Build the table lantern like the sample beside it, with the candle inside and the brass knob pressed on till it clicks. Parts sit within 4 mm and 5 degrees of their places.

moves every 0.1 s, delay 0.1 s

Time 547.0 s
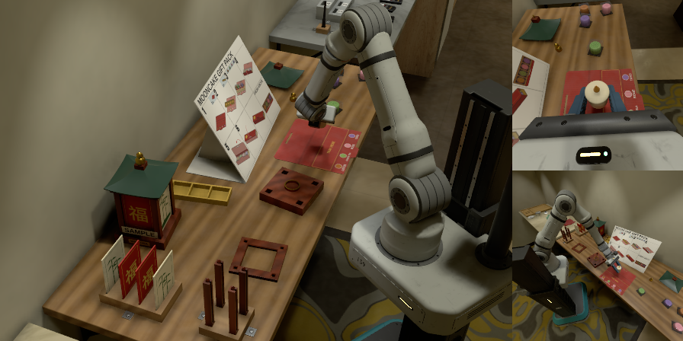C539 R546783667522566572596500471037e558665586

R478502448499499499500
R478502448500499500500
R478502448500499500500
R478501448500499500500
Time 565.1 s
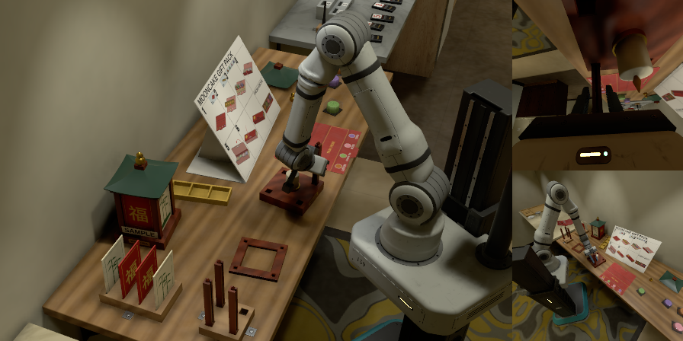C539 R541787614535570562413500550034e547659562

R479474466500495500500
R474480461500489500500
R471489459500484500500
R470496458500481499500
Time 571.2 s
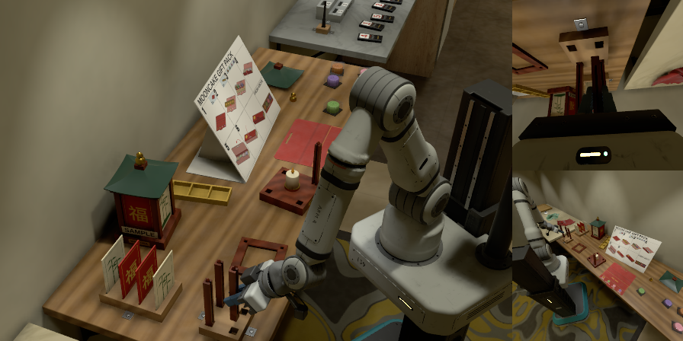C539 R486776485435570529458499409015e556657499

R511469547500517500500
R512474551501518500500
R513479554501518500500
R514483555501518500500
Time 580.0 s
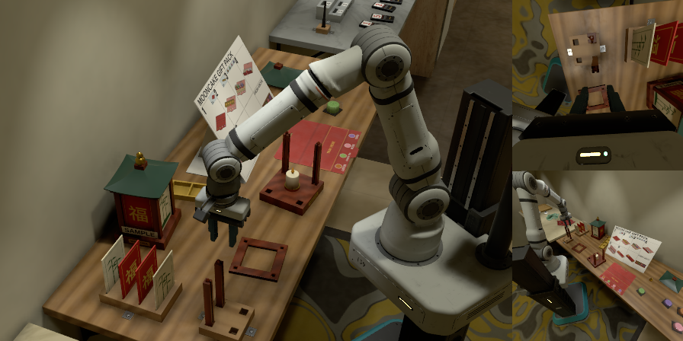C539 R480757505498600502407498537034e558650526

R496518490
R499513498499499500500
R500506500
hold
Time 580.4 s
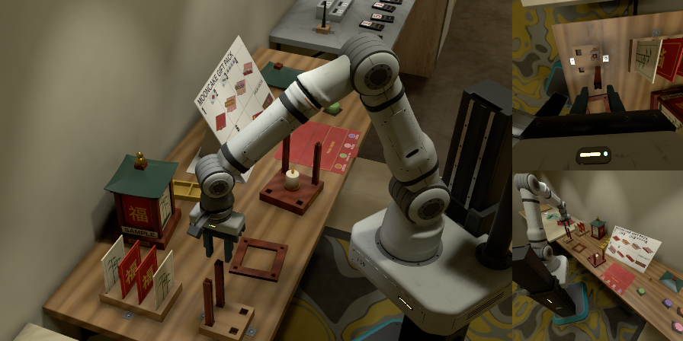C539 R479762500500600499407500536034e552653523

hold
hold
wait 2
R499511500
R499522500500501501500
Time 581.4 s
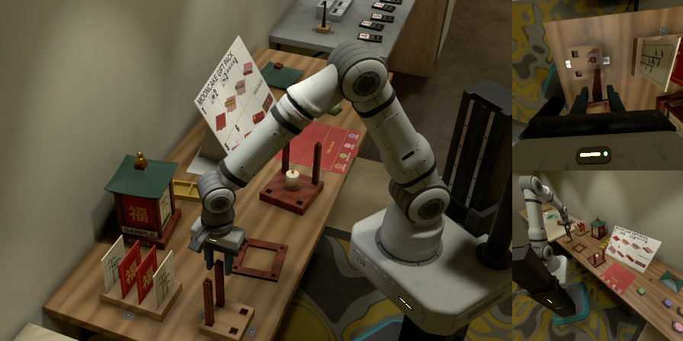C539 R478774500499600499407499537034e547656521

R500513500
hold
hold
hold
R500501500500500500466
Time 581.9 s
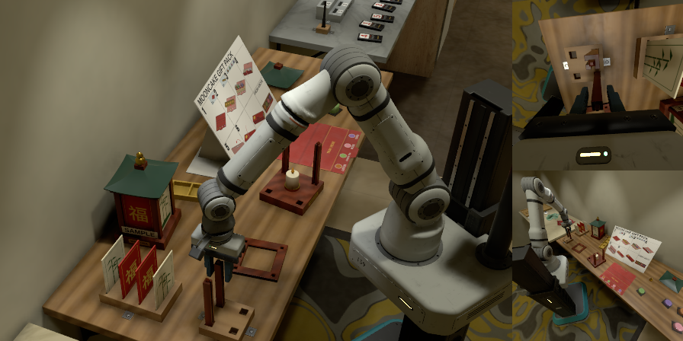C539 R478778500499600499407499537034e544658520

hold
hold
hold
hold
hold
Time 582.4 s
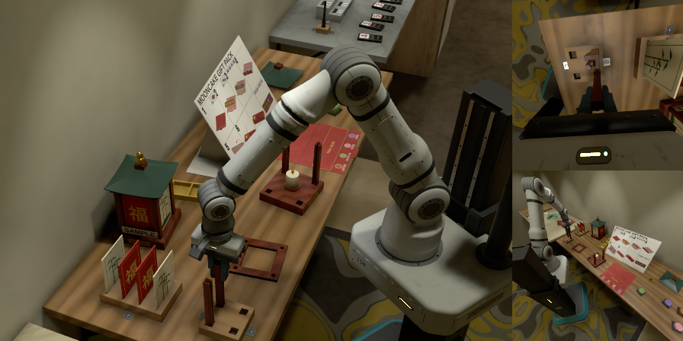C539 R478778500499600499407499537016e544658520

hold
hold
R500491500
R500481501
R499474509499497501500
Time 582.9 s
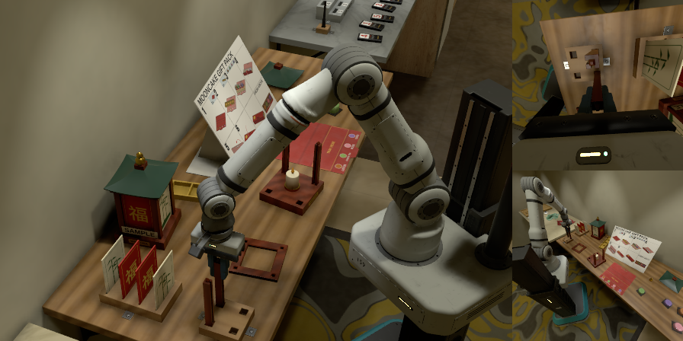C539 R478774500499600499407499537015e546656521

R497475520499493503500
R494482531499488507500
R493491538500486510500
R495497540501485512500
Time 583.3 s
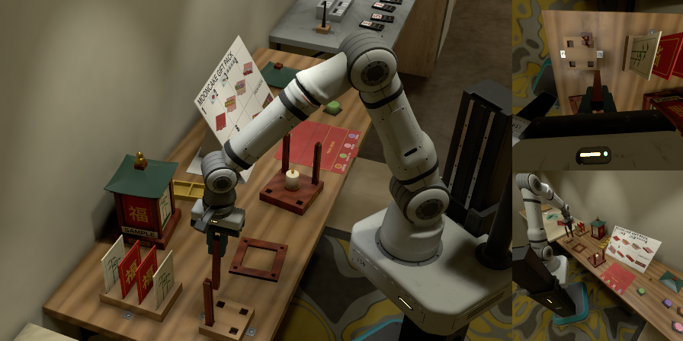C539 R476766512490599497403490522015e553652528

R498498539502486513500
R503498537504486513500
R507498537505487513500
R509499537507487512500
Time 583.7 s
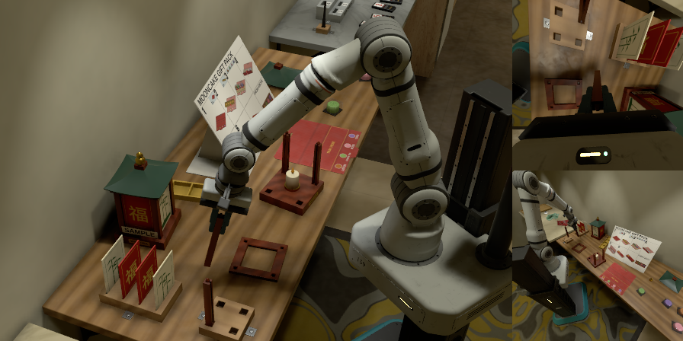C539 R476765528471596497404471501015e562648534

R512498538508486511500
R515498540510486508500
R518498542511486504500
R521499543512485501500
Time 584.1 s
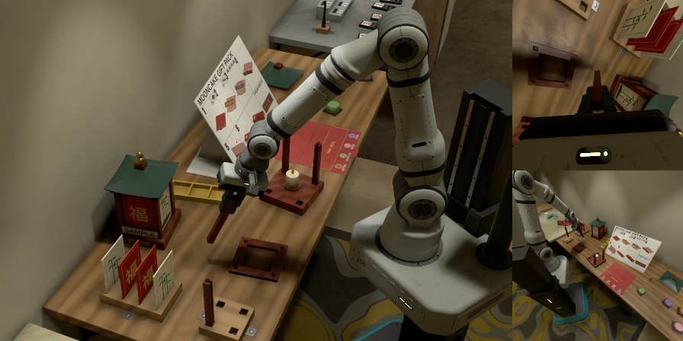C539 R482763546459591503411461477015e571646537

R523499543512485498500
R524498542512485496500
R525499541511485495500
R526499538509486492500
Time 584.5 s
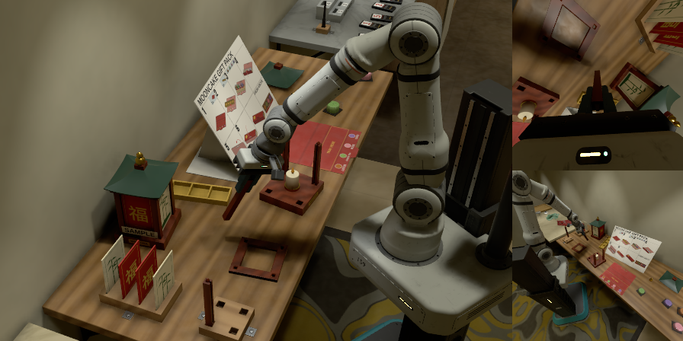C539 R492762564461591510418470451015e578645540

R527500535507487488500
R527500533505487486500
R528500530502487485500
R530500527500487485500
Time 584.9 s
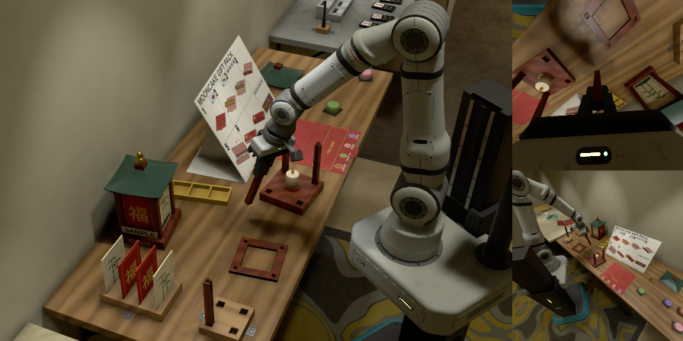C539 R502762577473596511424487436015e579644541

R531499524498486486500
R535500521497486486500
R538501518496485487500
R539506516496486490500
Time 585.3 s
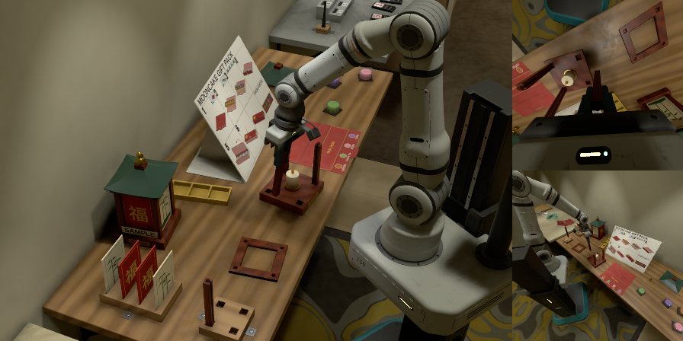C539 R518762588493600504440499420015e580645545

R536512514496488493500
R524518508497492495500
R510520503
R502514501500499499500
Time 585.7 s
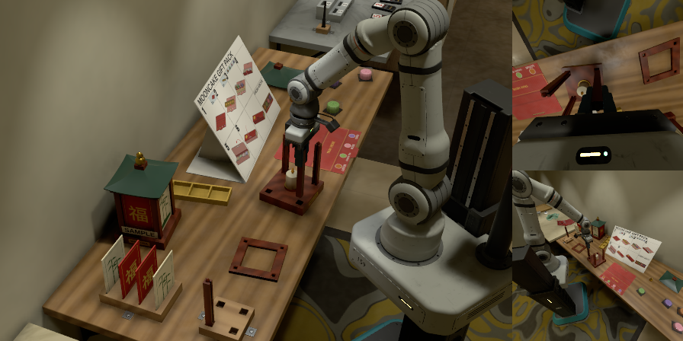C539 R528768592500600500450500413015e578645549

hold
hold
hold
hold
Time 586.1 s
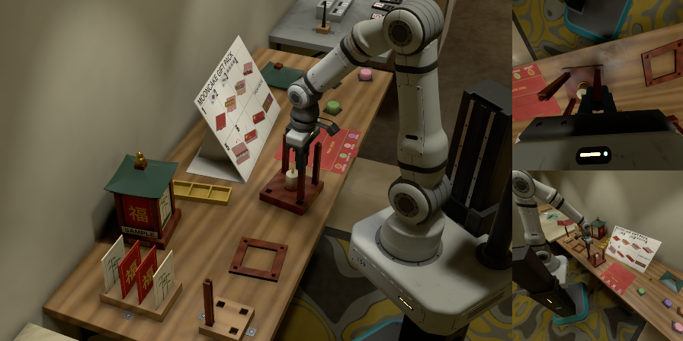C539 R528769592500600500451500413015e577646550

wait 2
R500503500500500501500
R500505501501501501500
R500507501
R499508500
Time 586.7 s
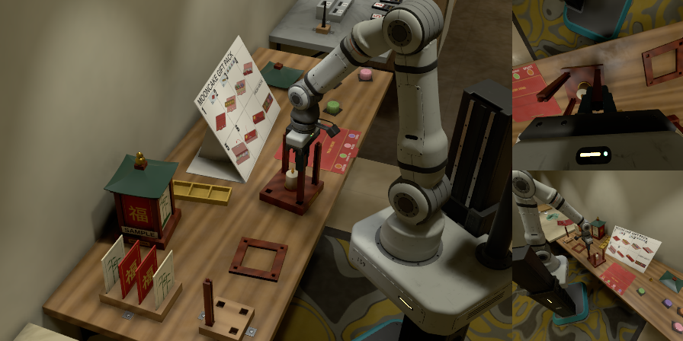C539 R528770593499600501450500413015e577646550

R500509500
R500510500
R500511500
R500513500
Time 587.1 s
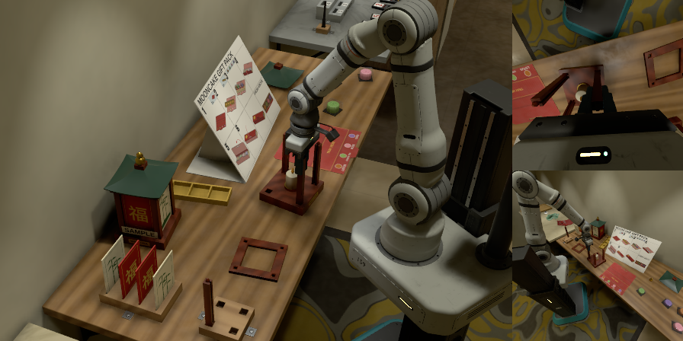C539 R528774592499600501450500413015e574647552

R500513500
R500511500
hold
R500503500
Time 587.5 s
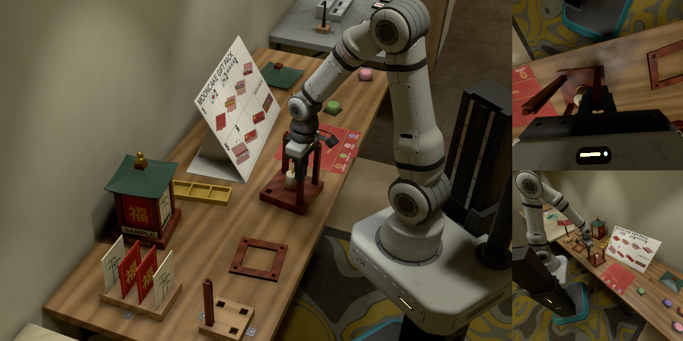C539 R528778592499600501450500413015e572648555

hold
hold
R500503500500500500515
hold
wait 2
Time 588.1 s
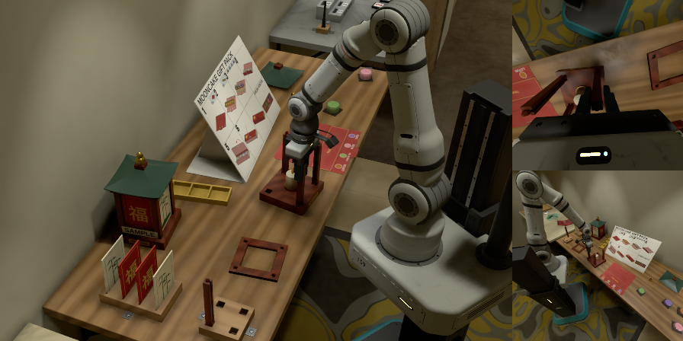C539 R528778592499600501450500413030e571648555

hold
hold
hold
hold
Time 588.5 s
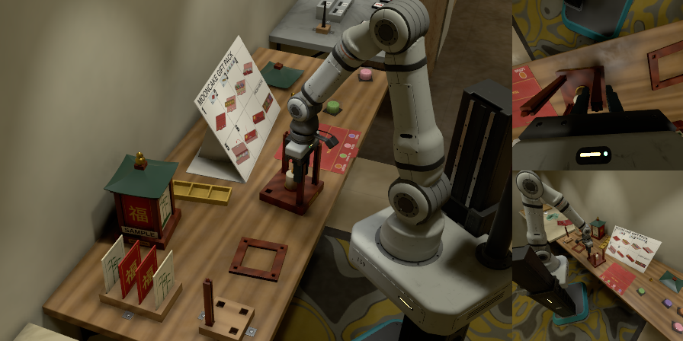C539 R528778592499600501450500413030e571648555

hold
hold
R500489500500500500504
R500476500
R500464499
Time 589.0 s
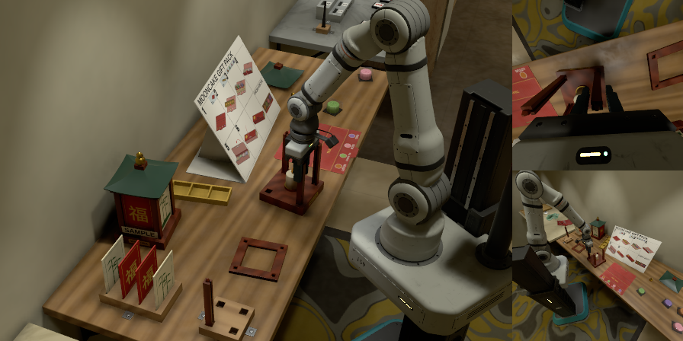C539 R528775593499600501450500413031e575646552

R498460497500501501500
R490467486501505502500
R484479473503510504500
R479488466504513507500
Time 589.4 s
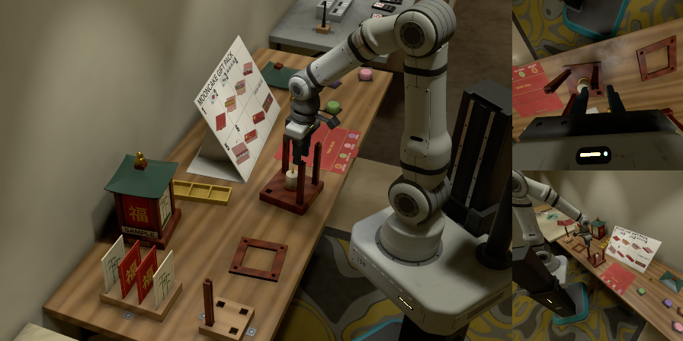C539 R526760588497600502446500416034e585644541

R478493465504514510500
R477496466503514513500
R477498466501514514500
R478499466499513514500
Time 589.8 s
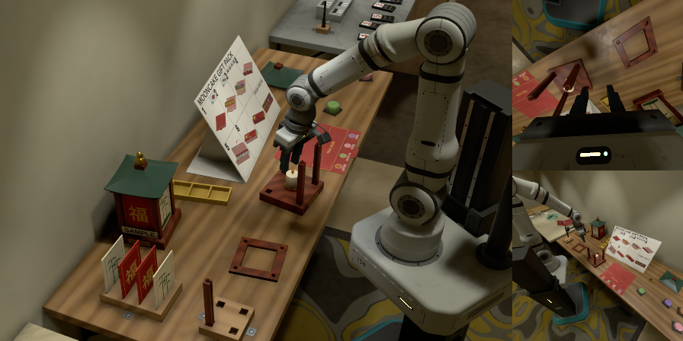C539 R517756573482598509430494429034e593643535

R478500466498513514500
R477499464496513514500
R476499462493513513500
R476499460491513510500
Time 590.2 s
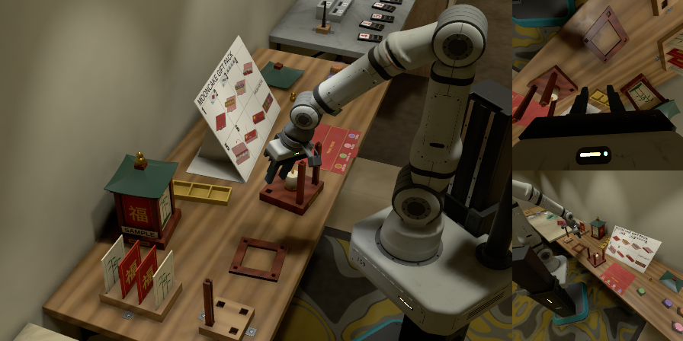C539 R507755558465593510420476444034e597643534

R476500458489514507500
R475500457487514504500
R476500456487514502500
R476499456487514500500
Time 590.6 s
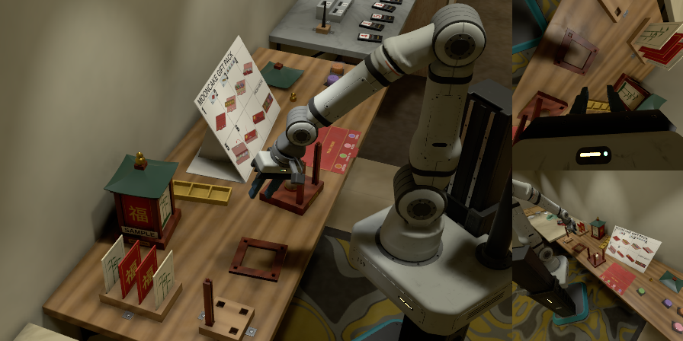C539 R498754540459591502414462467034e592643535

R477500456488514497500
R478501458489514494500
R480501460491514490500
R482500462494514488500
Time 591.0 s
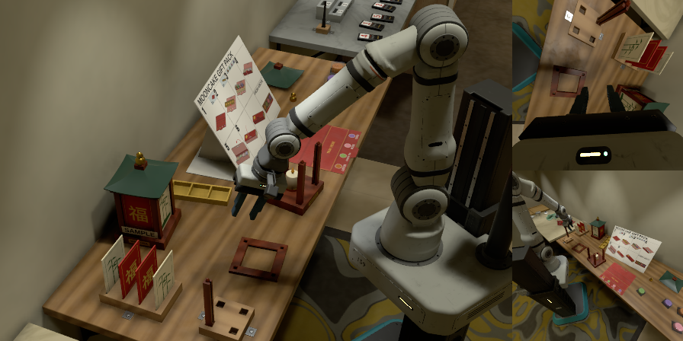C539 R489753521465594496407465492034e581644533

R483501464495513487500
R484501465497513487500
R484501466498514487500
R483502464500514488500
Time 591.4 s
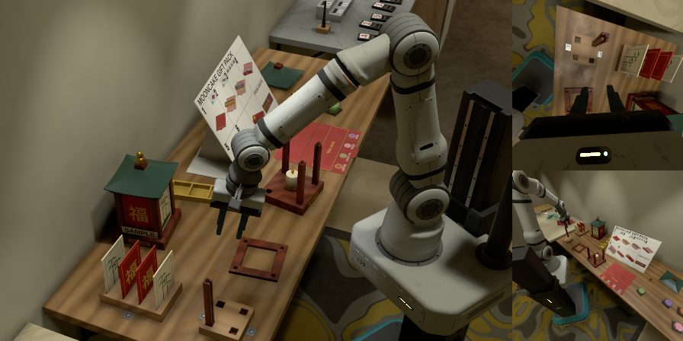C539 R482753505483598496402484513034e565647527

R482504464501514489500
R482510464501513491500
R483515467501511494500
R489519479501507497500
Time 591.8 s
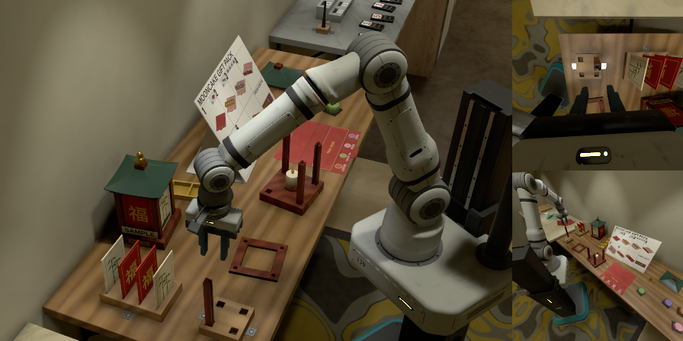C539 R475755490498600499405498533034e550655518

R496519492
R500512499
hold
hold
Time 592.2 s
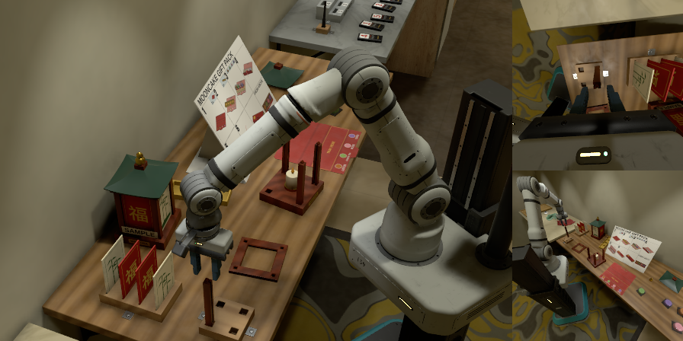C539 R473761486499600500407500537034e547657516

R500501500
hold
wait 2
R501512500499500500500
R501523500
